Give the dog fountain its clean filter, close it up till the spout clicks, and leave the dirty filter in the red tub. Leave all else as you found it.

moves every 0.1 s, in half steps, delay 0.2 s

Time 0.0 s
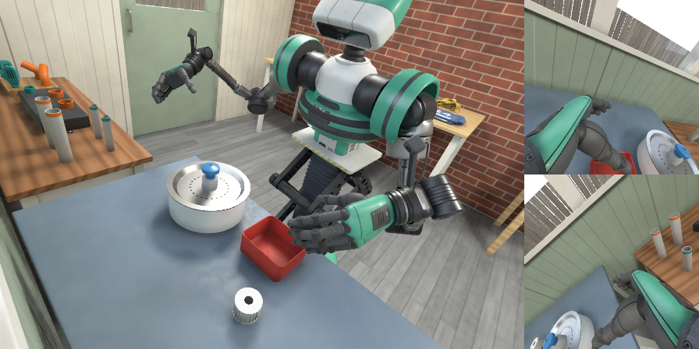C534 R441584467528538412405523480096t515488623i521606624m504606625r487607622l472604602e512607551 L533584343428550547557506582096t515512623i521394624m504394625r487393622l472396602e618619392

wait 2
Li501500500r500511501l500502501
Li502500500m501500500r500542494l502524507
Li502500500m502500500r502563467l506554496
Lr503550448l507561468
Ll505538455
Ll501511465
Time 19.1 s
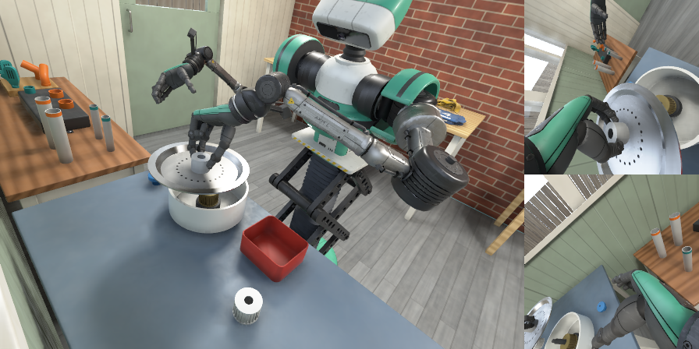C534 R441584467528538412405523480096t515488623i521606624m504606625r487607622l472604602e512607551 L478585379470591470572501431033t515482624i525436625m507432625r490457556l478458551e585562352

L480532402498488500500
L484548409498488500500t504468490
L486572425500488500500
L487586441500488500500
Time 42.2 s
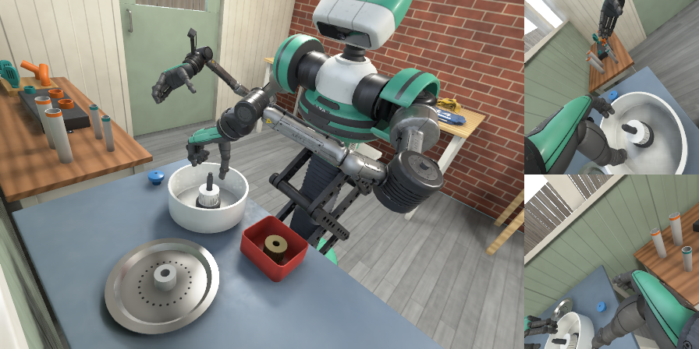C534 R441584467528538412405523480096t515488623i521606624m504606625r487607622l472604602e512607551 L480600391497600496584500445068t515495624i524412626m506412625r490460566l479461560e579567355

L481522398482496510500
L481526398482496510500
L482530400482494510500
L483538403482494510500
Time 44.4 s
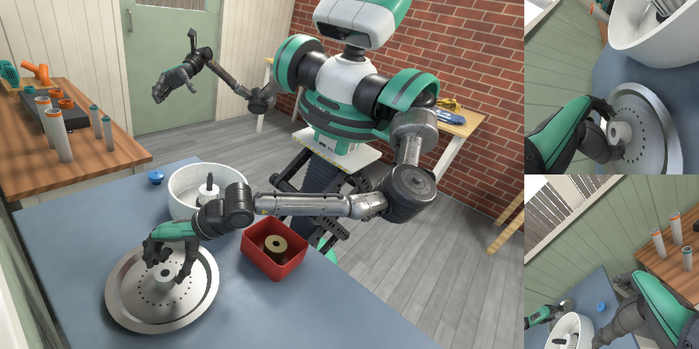C534 R441584467528538412405523480096t515488623i521606624m504606625r487607622l472604602e512607551 L470628336480591463588500453052t515487624i524419626m506420626r490460566l479461560e581576357

Lt500496500i500506500m500506500
Lt500501500i500506500m500506500
L500500500i500506500m500506500
Li500506500m500501500
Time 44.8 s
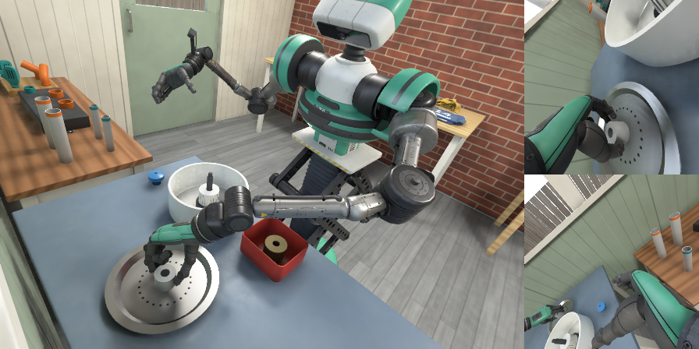C534 R441584467528538412405523480096t515488623i521606624m504606625r487607622l472604602e512607551 L470630336480591463588500453042t515483624i524425626m506427626r490460566l479461560e580577357

Li500506500
Li500506500
Lt500493500i500504499m500504499
Lt501483497i499507497m500509497r500500498l500500498
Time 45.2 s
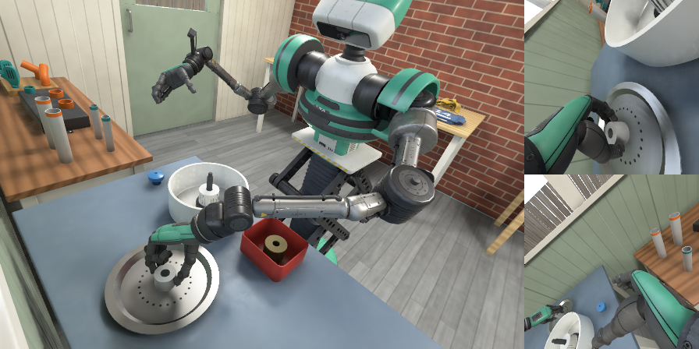C534 R441584467528538412405523480096t515488623i521606624m504606625r487607622l472604602e512607551 L469630336480591463588500453039t515485624i524432626m506430626r490460566l479461560e580577357

Lr500500497
Lt501483497i499507498r500500497l501500497
Lt501481497i499509498m500509497r500500497
Lt502478495i498510497m500510496r500500497l501499497
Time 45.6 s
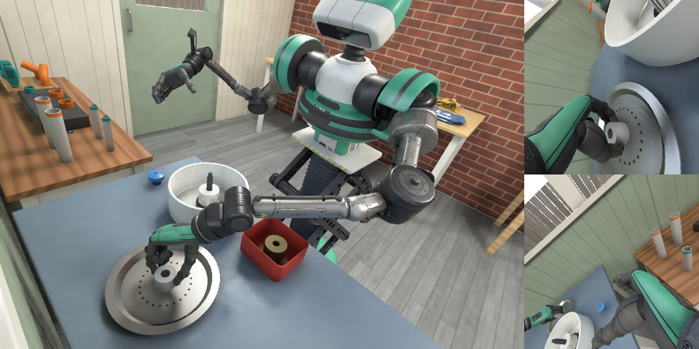C534 R441584467528538412405523480096t515488623i521606624m504606625r487607622l472604602e512607551 L470630336480591463588500453034t515482624i524434625m506432625r490460564l479461558e580577357

L500496500r500500497
L500486500r500500497l500500498
L500470500r500500497l500500498
L502444502500504500500t502476494i499512496m499512495l500500498
L503420505500508500500t501477495i499511497m499511496r500499498l500499498
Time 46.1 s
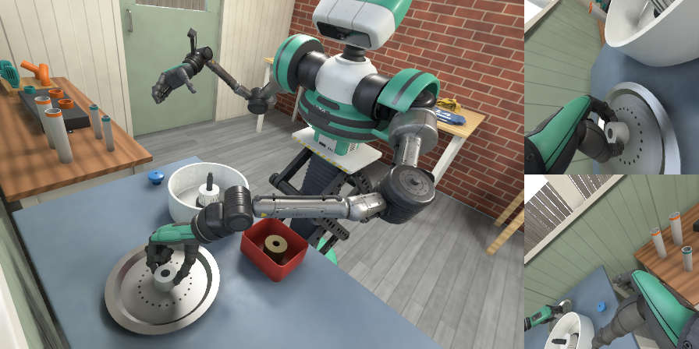C534 R441584467528538412405523480096t515488623i521606624m504606625r487607622l472604602e512607551 L470629336480591463588500453034t515482624i523434625m507432625r490460560l479460554e581577357

L503402514500510500500t501474493i498513496m499513495
L505396521500512500500t502471492i498513496m500514495l500499499e505458487
L507398533500512500500t502469491i498513496m500515494r499499499l500499499e505454487
L510404545500512498500
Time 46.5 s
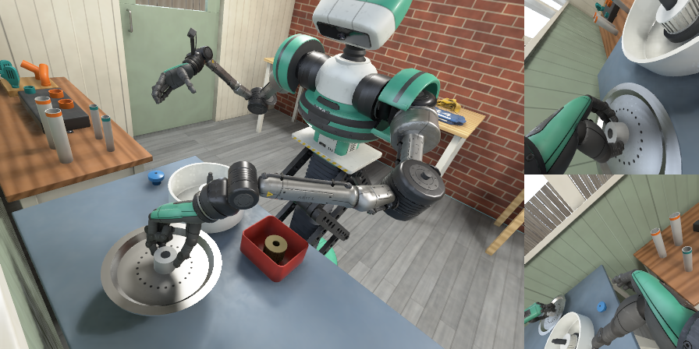C534 R441584467528538412405523480096t515488623i521606624m504606625r487607622l472604602e512607551 L470613337478591464586500449033t515482624i524435625m506432625r491460557l479460552e582571355

L513416561500512500500r499499499
L515430577500512500500
L517452588500512500500
L518470599500512500500r500498499
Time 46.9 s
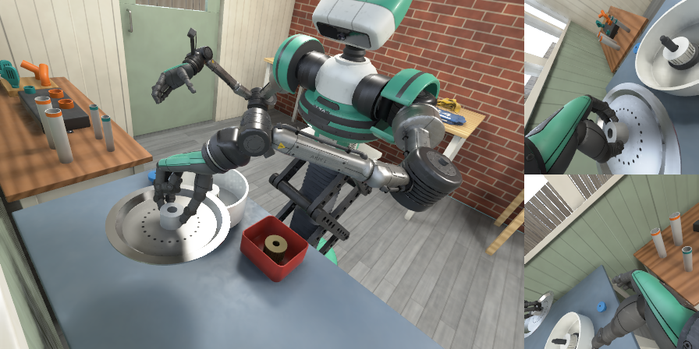C534 R441584467528538412405523480096t515488623i521606624m504606625r487607622l472604602e512607551 L472593347474590466581501441032t515481624i525435625m506432625r490459556l478459551e583563352

L519492602500512500500
L519506604500512500500
L521520602502512498500e500506500
L518528599502512500500e497508503
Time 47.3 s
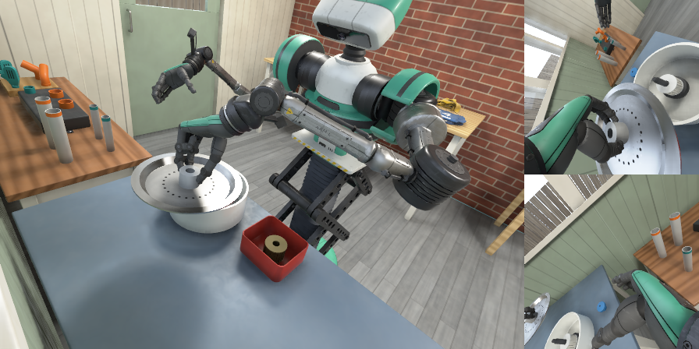C534 R441584467528538412405523480096t515488623i521606624m504606625r487607622l472604602e512607551 L476586368471590468575500434032t515481624i525435625m506432625r490457556l478458551e585562352

L516532591500512500500e493512504
L515530579500510500500
L512526555502508500500
L505514532
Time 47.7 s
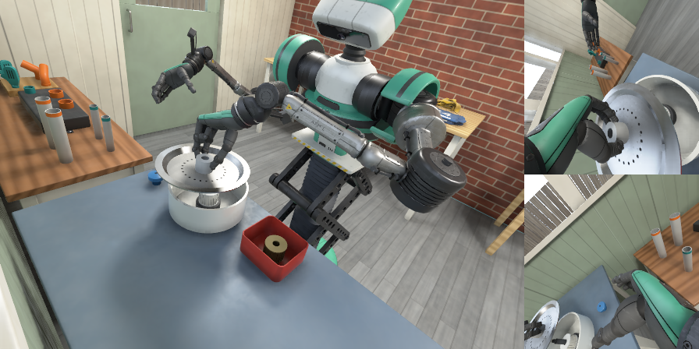C534 R441583467528538412405523480096t515488623i521606624m504606625r487607622l472604602e512607551 L479591389469590470569500427032t515481624i525435625m506432625r490457556l478458551e584564352

L503508514
hold
L500498502500502500500
hold
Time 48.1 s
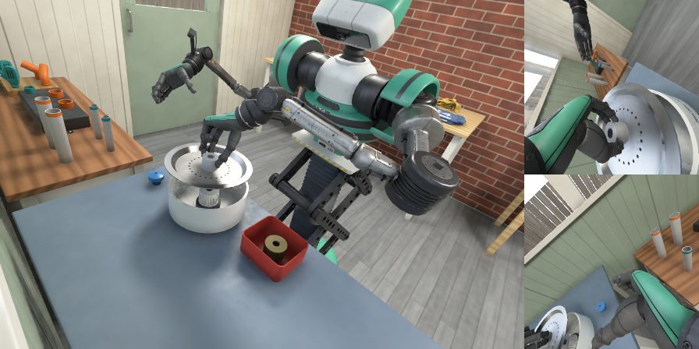C534 R441584467528538412405523480096t515488623i521606624m504606625r487607622l472604602e512607551 L481596397468590472566500425032t515481624i525435625m506432625r490457556l478458551e583566353

hold
L502506502502500498500
L502514502503500495500
L500520502503500495500
